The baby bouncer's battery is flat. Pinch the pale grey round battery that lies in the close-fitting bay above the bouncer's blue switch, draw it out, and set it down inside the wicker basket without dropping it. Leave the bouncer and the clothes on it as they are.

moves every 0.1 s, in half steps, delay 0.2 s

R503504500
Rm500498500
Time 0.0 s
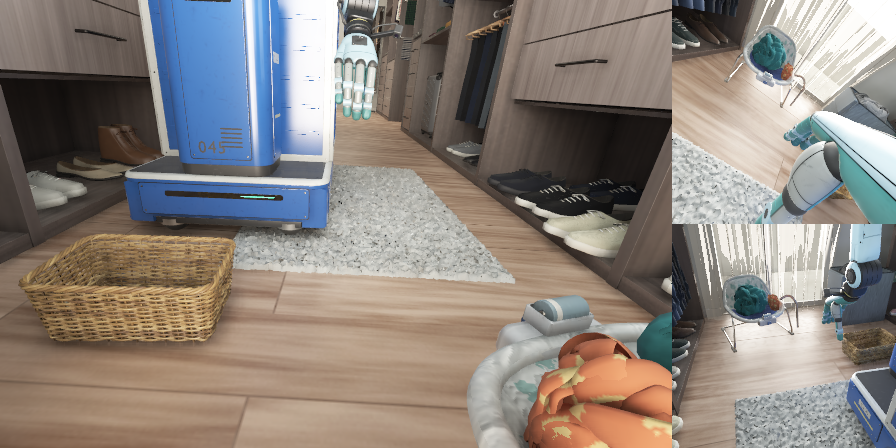C522 R513510452500600500499500400114t518487647i525624648m505625649r485625645l467623622e516347482

Ri497500500m500477498r500488501l500497501
R501502502i495500500m500448482r500451492l502474508
Ri494500499m502437454r502431465l507437495
Rm503456450r503443437l509430461
Ri498502499m502483466r503475446l506457446
Rm501496487l501489459
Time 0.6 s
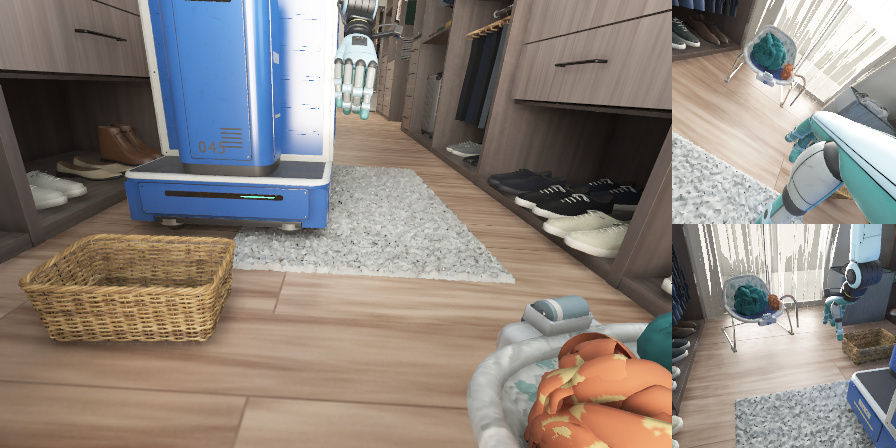C522 R513510452500600500499500400091t518487647i520622649m505569627r485572633l469589630e516347483

Rm500499493l500500485
Ri499500500m500500495l500501493
R505502490498496501500t500503501i500496500
R510504478498490501500t500507501i500493500
R517506459497478503500t500510501i500491500
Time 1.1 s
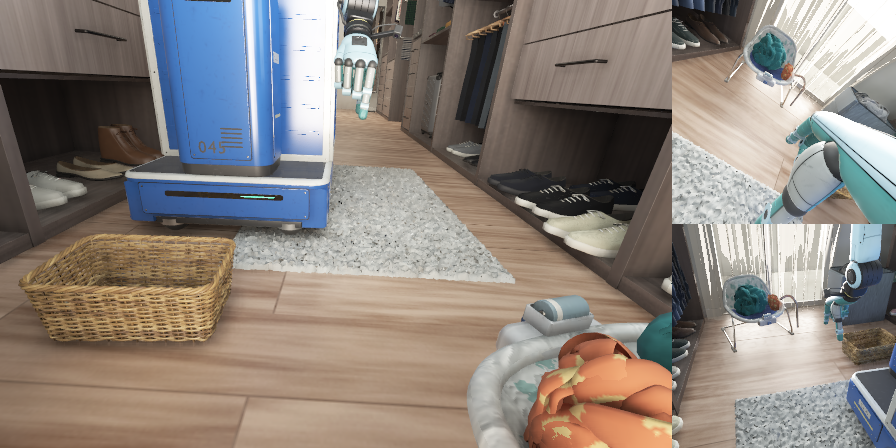C522 R513510452500600500499500400081t518487647i518620649m507552590r488547579l474545573e516347483

R526508441495466504500t500511500i500491500
R536510416494454505500t500510500i500495500
R544512395493446504500t500504500i500496500
R548516379493442504500t500504500
R555516368491440505500i500497500m500500499r500501499
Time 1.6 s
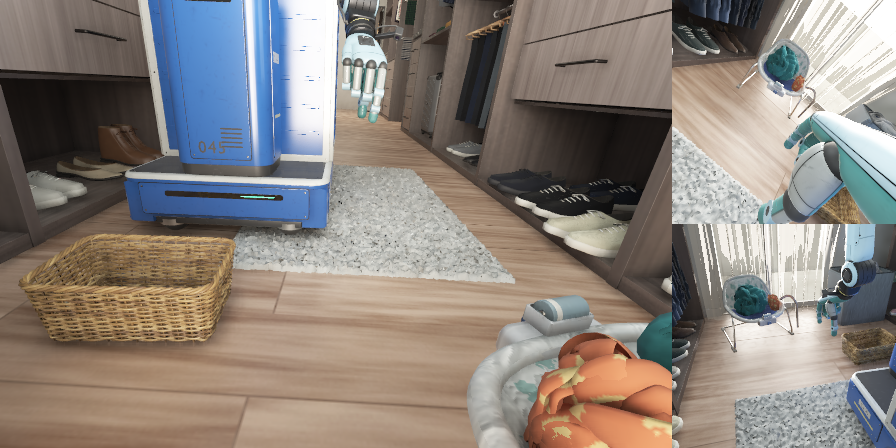C522 R517511442498600498518498402061t518501648i518608649m507552589r488547579l474546571e514348472

R557516361491440505500t500509500i500491500m500500497r500501497l501501498
R556516357490440504500t500501500i500501500m500499500r500501500l501500500
R554516355490440504500i500503500m500500501r500500501
R554516355490440504500
R554516355491440505500
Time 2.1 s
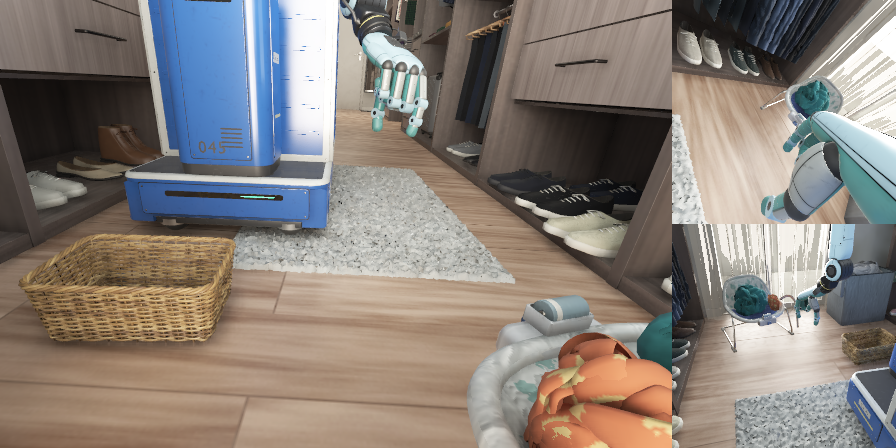C522 R528514414496600491559495420050t518509648i518601649m507552587r488548577l475547570e505353446

R554516355493440504500
R554516355493440504500
R554516355493440504500
R553516356491442505500
R551516361491444505500
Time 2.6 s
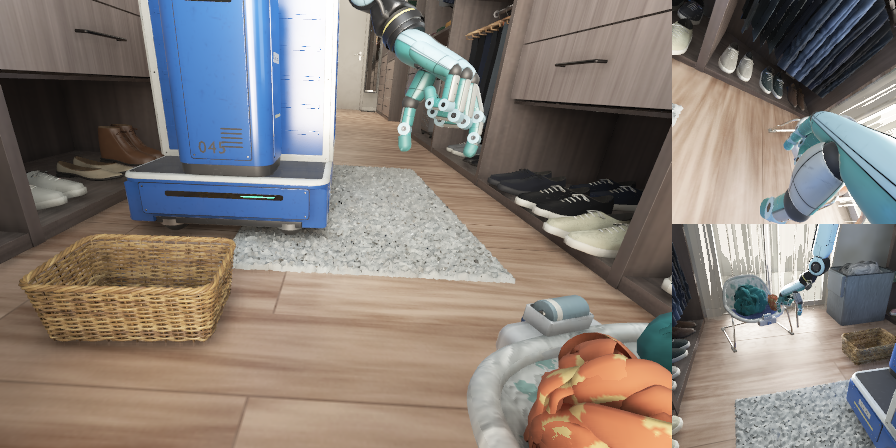C522 R541517382498599484589494455055t518506648i518605649m507552589r488548579l475546571e495360423

R548516366493446504500
R546520373493446504500
R544526377493448504500
R539536387493448504500
R534544396494452505500
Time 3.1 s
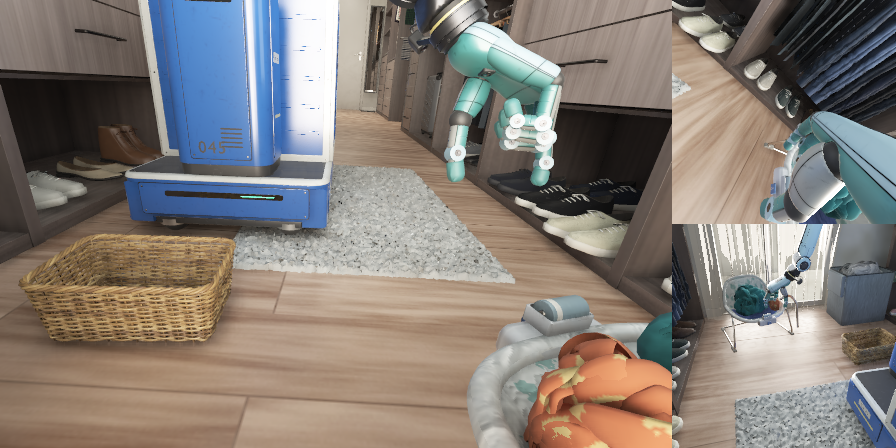C522 R552520352503597478600497497055t518506648i518605649m507552589r488548579l475546571e493371402

R527550415495464504500
R522550434497476503500
R515542456
R511532470
R507518483
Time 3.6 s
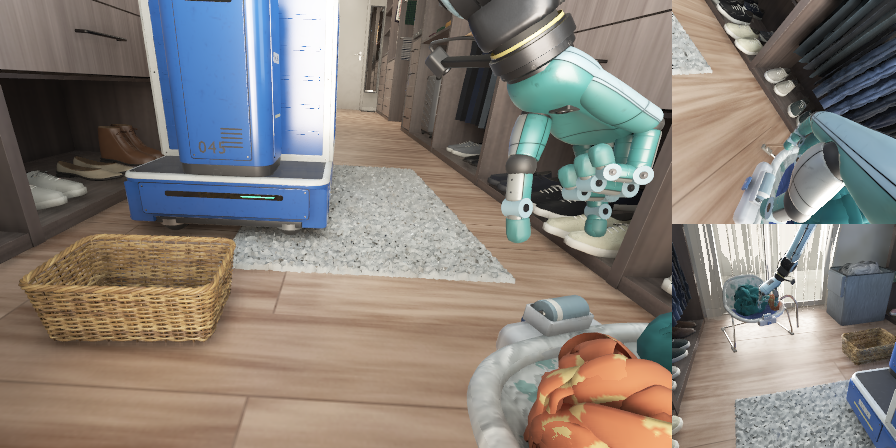C522 R559529330507597476596500528055t518506648i518605649m507552589r488548579l475546571e493392390

hold
hold
hold
hold
hold
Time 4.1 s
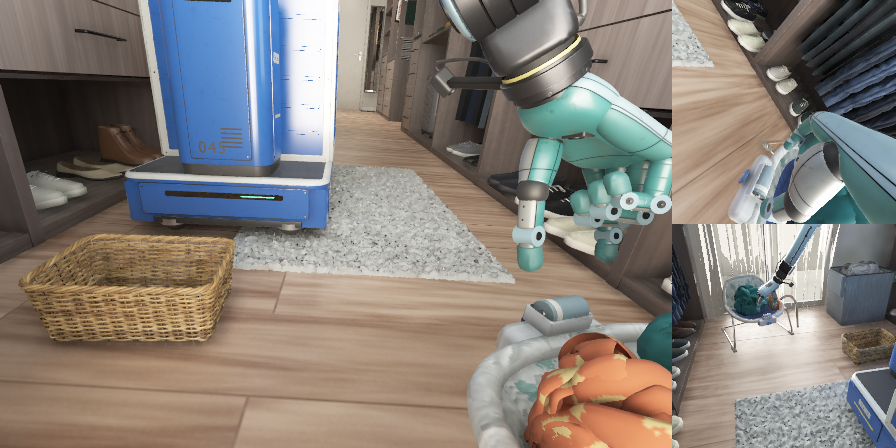C522 R560533327507597476595500530055t518506648i518605649m507552589r488548579l475546571e492399389

hold
R503504497
hold
R503504497
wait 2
R502512493t500502500i500498500
R501522489t500505500i500495500
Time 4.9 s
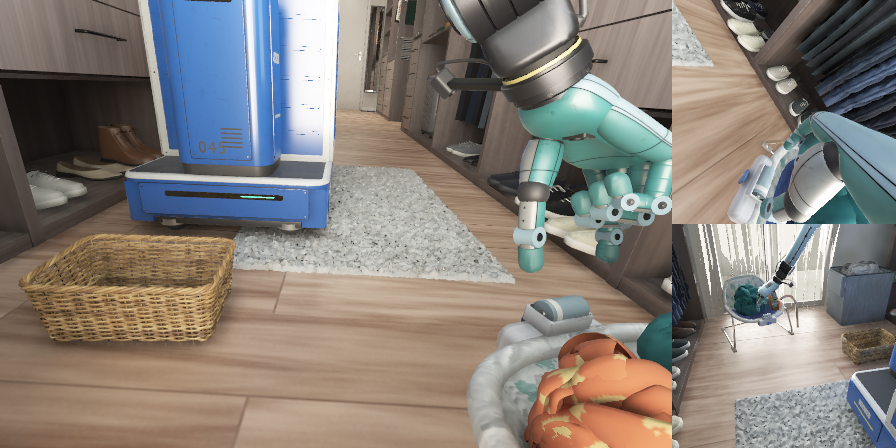C522 R561533326508597475595500530055t518506648i518605649m507552589r488548579l475546571e493399389

R498538483
R498546483t500504500i500495500
R498546483t500504500i500495500
R500540487t500504500i500495500
R499530490t500504500i500495500
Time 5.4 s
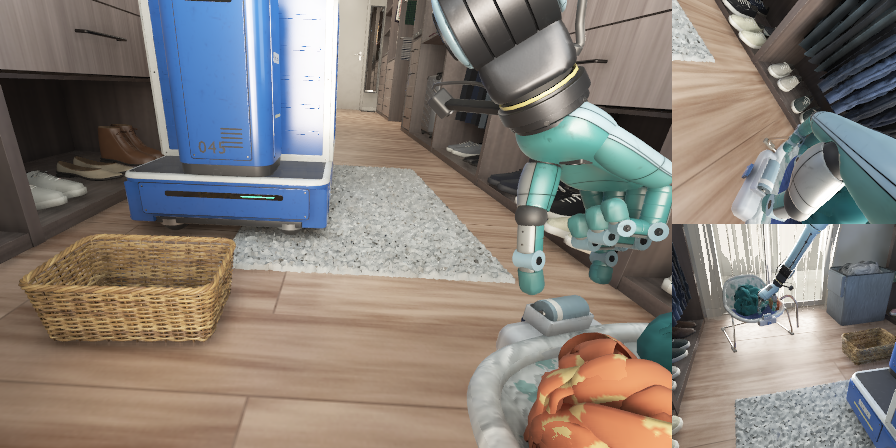C522 R560539324507597476595500530047t518511648i518599649m507552589r488548579l475546571e492406389

R502522493t500504500i500495500
R503512495t500504500i500495500
Rt500504500i500495500
Rt500504500i500495500
Rt500504500i500495500
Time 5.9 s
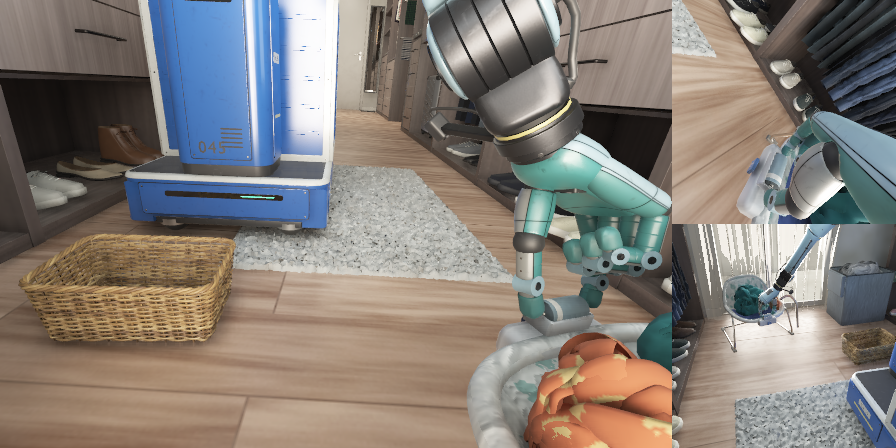C522 R560544323507597476595500530036t518517648i518591649m507552589r488548579l475546571e491414389

Rt500504500i500495500
Rt500504500i500494500
Ri500496499
Rt500510498i501489497m500500497r500500498l500501498
Rt501518497i502482496m500500496r500500496l501500497
Rt501521496i502481496m500500496l501500497
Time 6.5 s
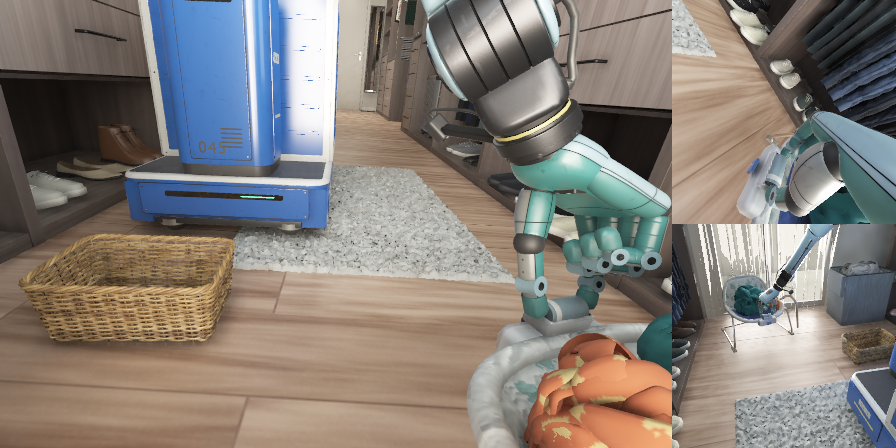C522 R560544323508597475595500530030t518521648i518586650m507552588r488548579l475546571e491414389

Rt501521496i502480496m500500496r500500496l501501497
R502500499i502480495m500500496r500500497l501501497
R502490499m500500496r500500497l500500497
R503478497m500500496r500501497l500500497
R500462497
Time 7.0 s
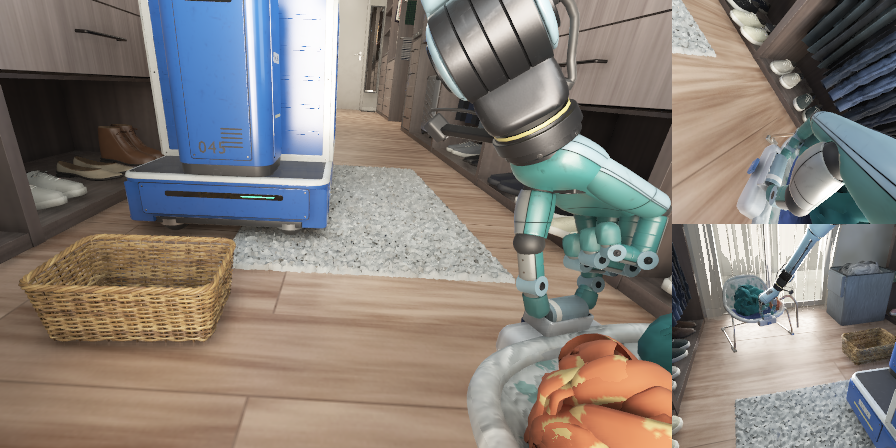C522 R560544323508597475595500530028t518523648i518585649m507552582r488548573l475547566e491414389

R496450501m500500497r500501497l500501498
R474444509i503480495m500501497r500501497l500501498
R446450523
R415472536
R396492545m500501499r499502499l500501499
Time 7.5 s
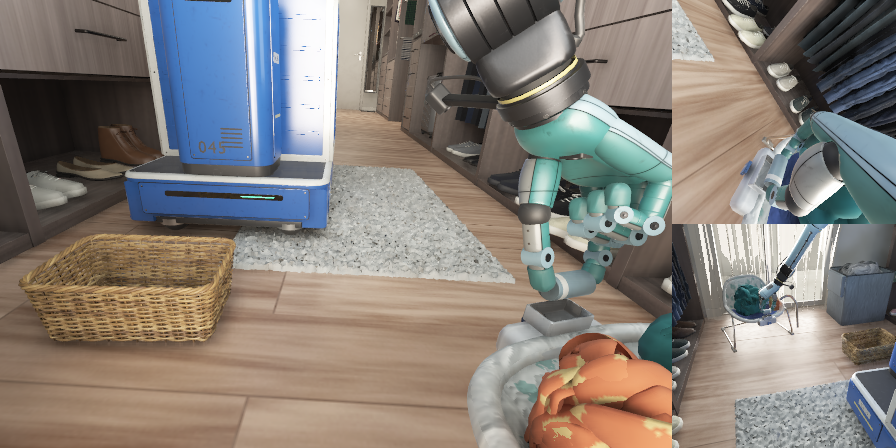C522 R558536324508597475595500530028t518523648i518585649m507553576r489549569l475548562e491403388

R386508551
R381514552504500502500
R381514552
R381514552507498502500
R381514552508498503500
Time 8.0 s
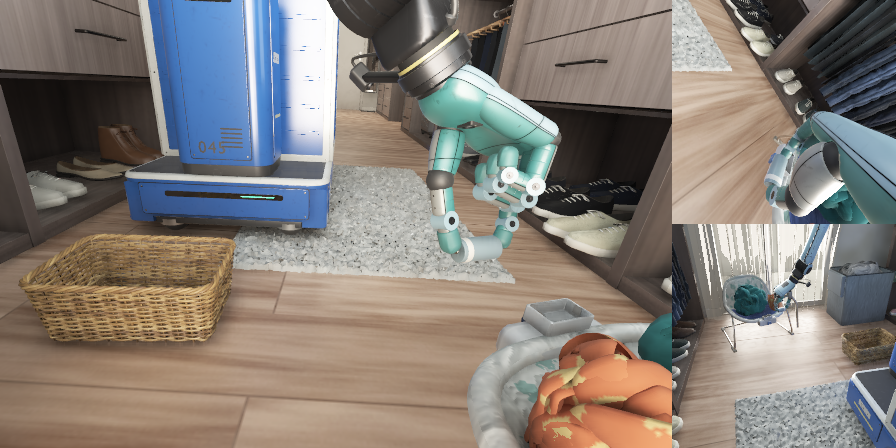C522 R536533333508597475595500530029t518523648i518585649m507554575r488551567l474549561e481387386

R380514551508500503500
R380514551508500503500
R380514551508500503500
R381514552508500503500
R381514552508500506500
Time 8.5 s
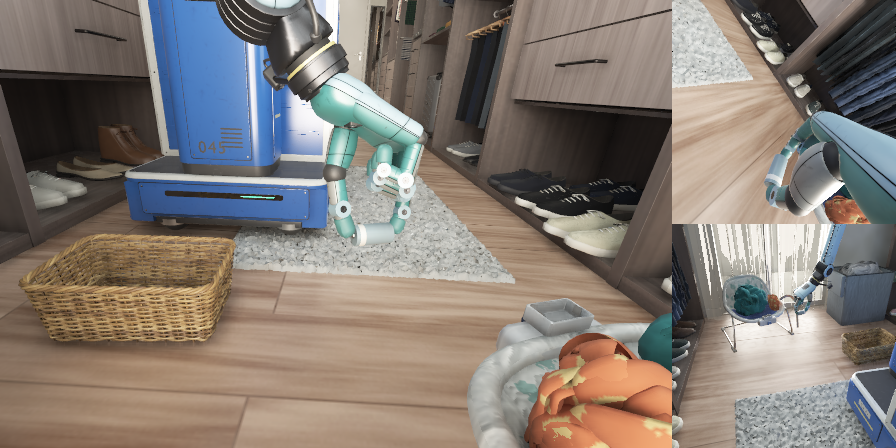C522 R510535345507598480595499530029t518523648i518585649m507554575r488551567l474549561e467381383

R381514552507500505500
R380512551508500503500
R379514552508500503500
R382512550508500503500
R381514552508500503500
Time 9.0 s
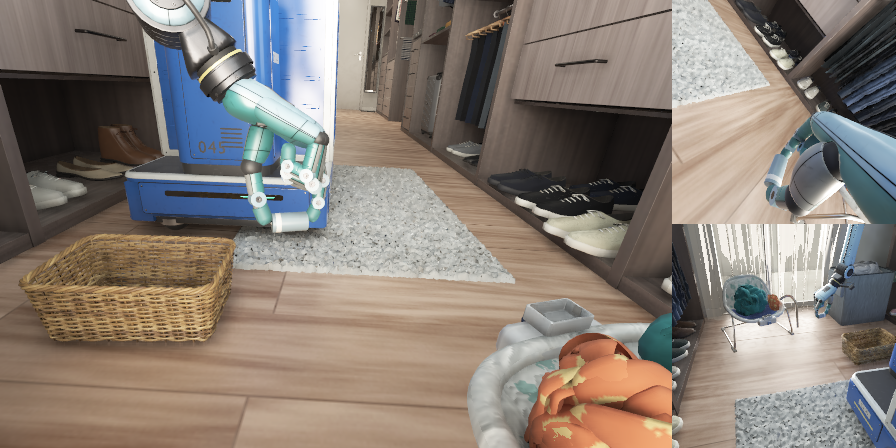C522 R483538357505599485595500530029t518523648i518585649m507554575r488551567l474549561e450378381

R381514552508500503500
R380514551508498503500
R380514551508498506500
R380516551508500506500
R382516550508500503500
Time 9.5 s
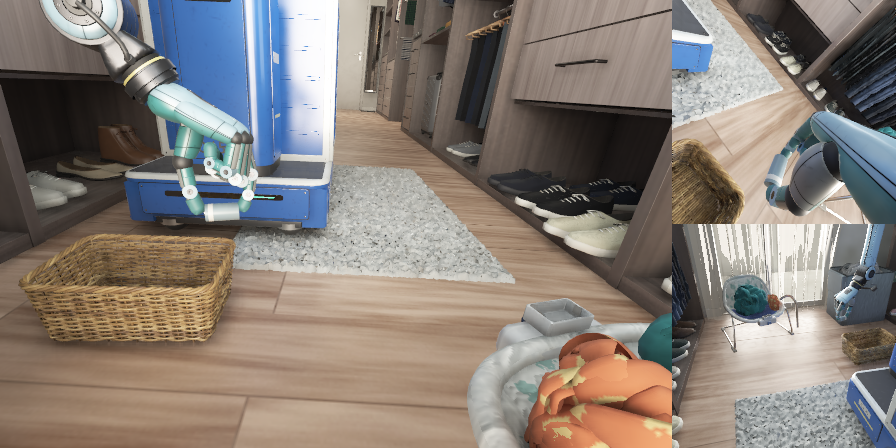C522 R456541369504599491595499530029t518523648i518585649m507554575r488551567l474549561e429377379

R383526551508500503500
R387538547508500503500
R402558543507500505500
R420572532507500505500
R447580522
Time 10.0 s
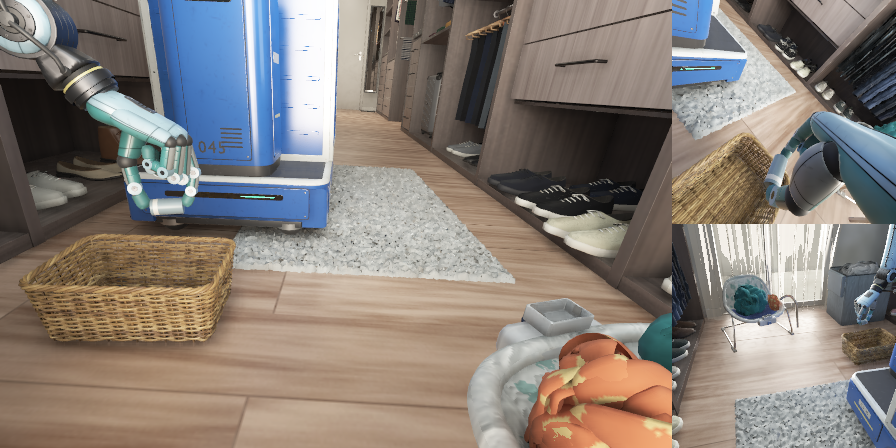C522 R430545381502600496595499530029t518523648i518585649m507554575r488551567l474549561e406380381

R468576512504500505500
R485562505
R493544501
R498526501
hold
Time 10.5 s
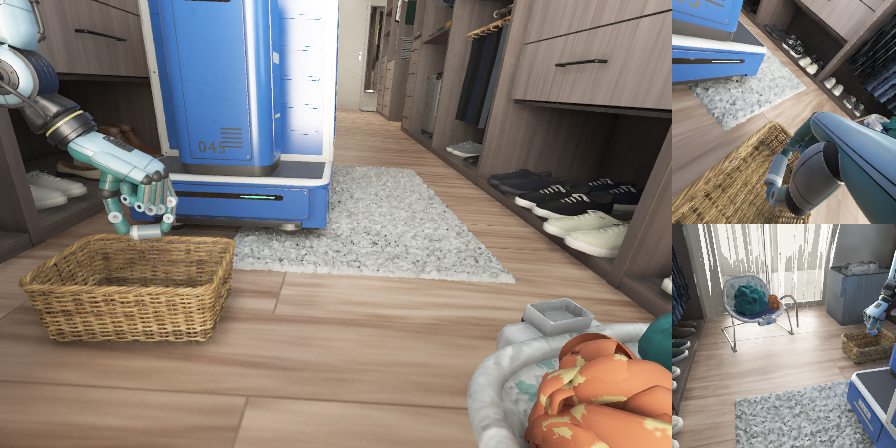C522 R419560386501600500595499530029t518523648i518585649m507554575r488551567l474549561e396395382

hold
hold
hold
Rt502521495r500501499
hold
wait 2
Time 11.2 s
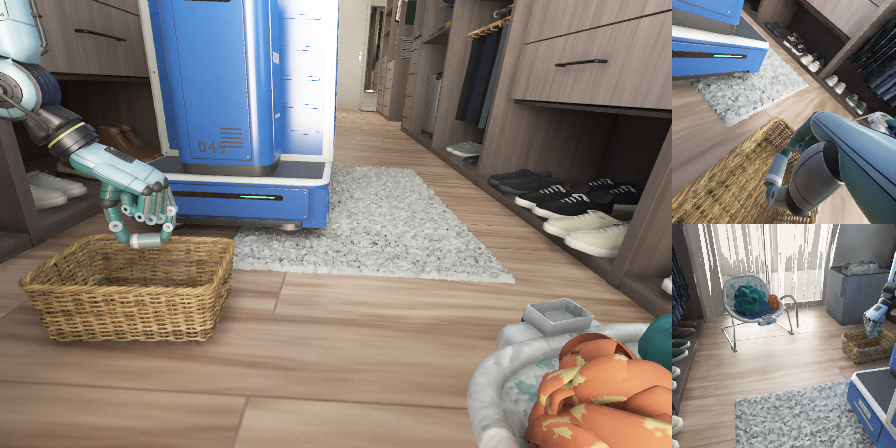C522 R418563386500600500595500530029t518523648i518585649m507554575r488551567l474549560e396398382

R500516500
R501532502
R500556503
R501574502
R500592503
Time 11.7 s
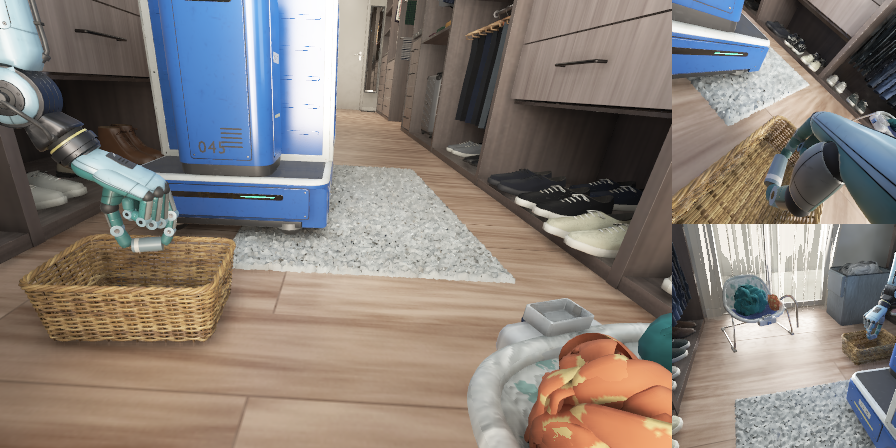C522 R418567386500600500595500530029t518523648i518585649m507554575r488552567l474549560e396400382

R501598502
R501594502
R501580502
R500560500
R498544501
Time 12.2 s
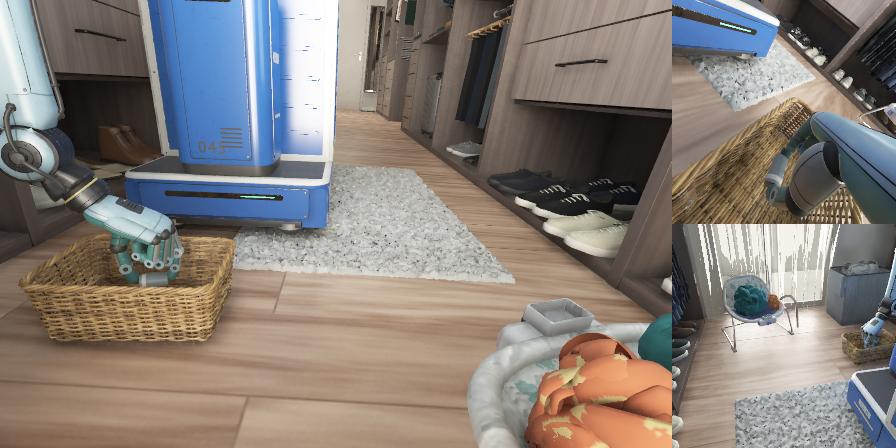C522 R419586387500600500595500530029t518523648i518585649m507554575r488552567l474549560e396419384

R500530503500500500500
R500522500
hold
hold
hold
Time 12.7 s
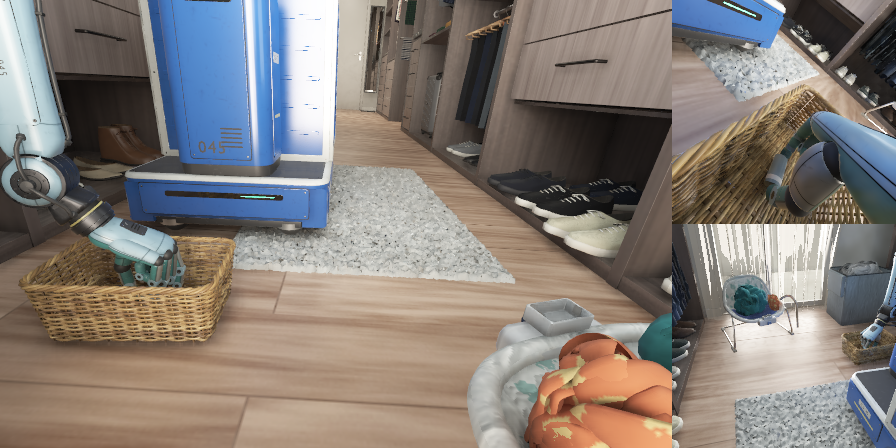C522 R418594387500600500595500530029t518523648i518585649m507554575r488552567l474549560e396429386

hold
Rt501511498i501490498
Rt500501500i500499500
Rt500499500i500501500
hold
Rt500499500i500501500
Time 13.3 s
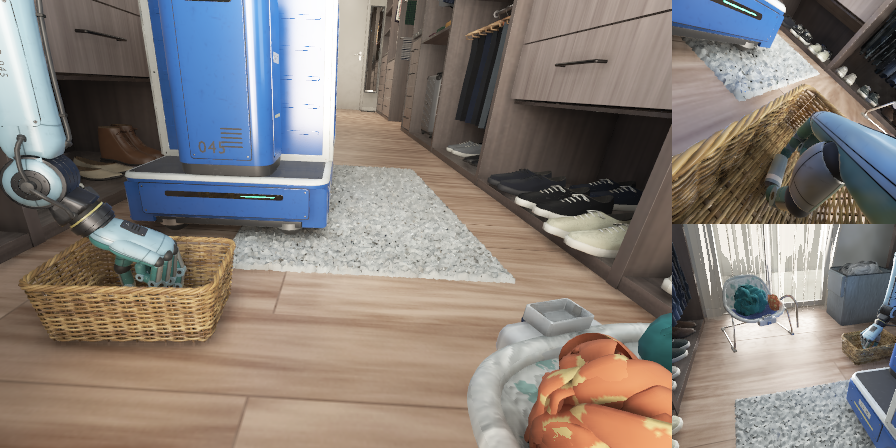C522 R418594387500600500595500530030t518522648i518586649m507554575r488552567l474549560e396430386

R500500500
R500488500t500496500i500505500m500500501r500500501
R500470500t500493500i500509500m500499506r500500504l500499502
R500444500t500490500i500511500m500499507r500497507l501498506
R501422502t500490500i500511500m500500507r500495506l500498504
R500400500t500491500i500509500m500499506r500498506l501499506
R501384502t500495500i500506500m500499506r500500505l501499505
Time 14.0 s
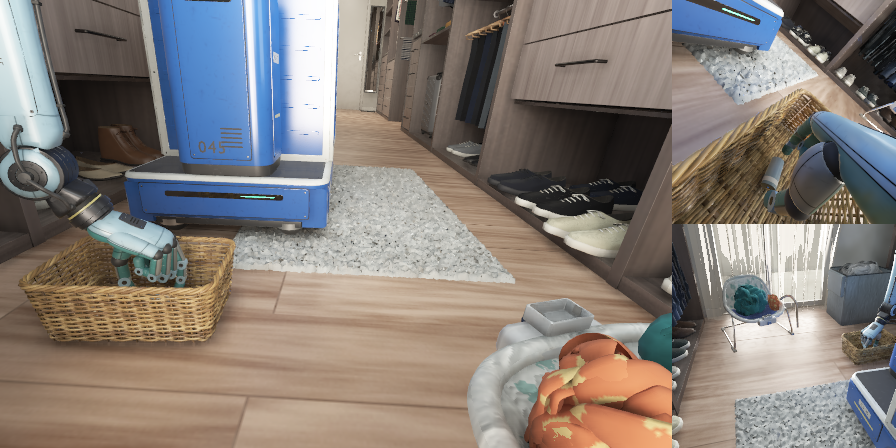C522 R418590387500600500595500530043t518514648i518596649m507553580r488551571l474548563e396425385

R500376500r500500503
R501378502r500500502l500500502
R503392500m500500501
R503412500l500500501
R503436500
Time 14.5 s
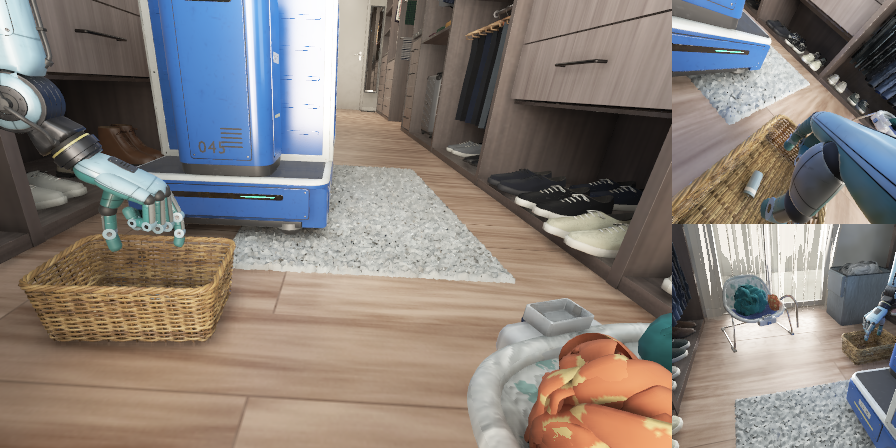C522 R418565387500600499595500530055t518506648i518605649m507552588r488548578l475546570e395399382

R500456500
R500476500
hold
R502498499
hold
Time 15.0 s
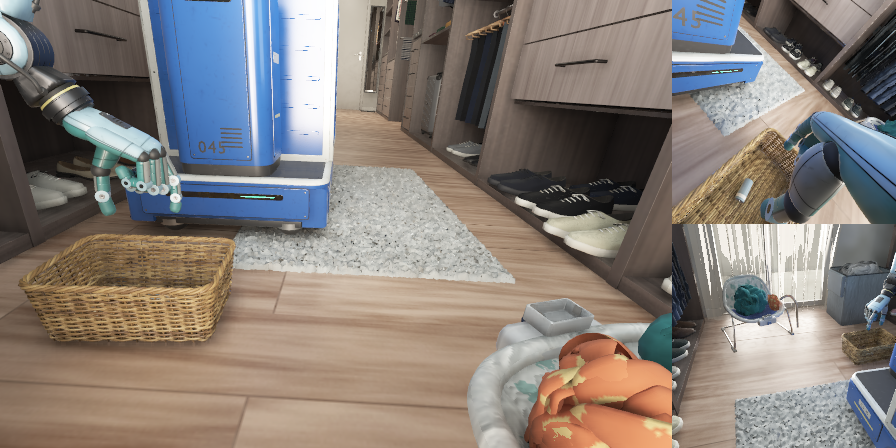C522 R418550387500600500595500530055t518505648i518605649m507552588r488548579l474546571e396385382

hold
hold
hold
hold
hold
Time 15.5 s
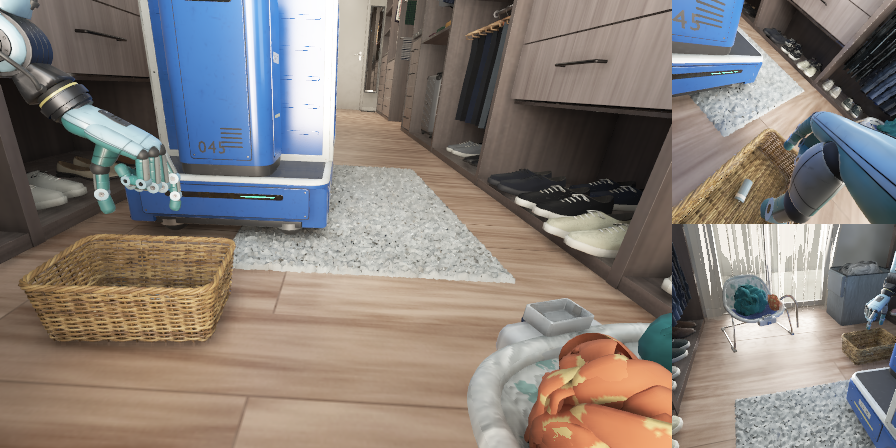C522 R418550387500600500595500530055t518505648i518605649m507552588r488548579l474546571e396384382

hold
hold
hold
hold
hold
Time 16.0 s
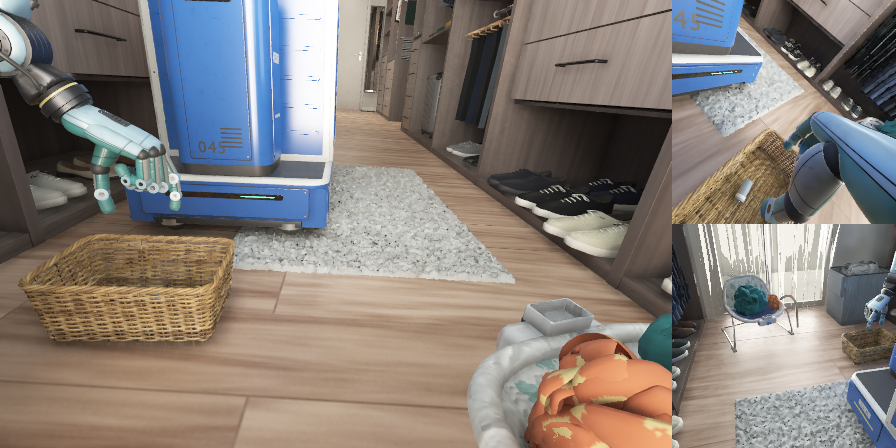C522 R418550387500600500595500530055t518505648i518605649m507552588r488548579l474546571e396384382

done
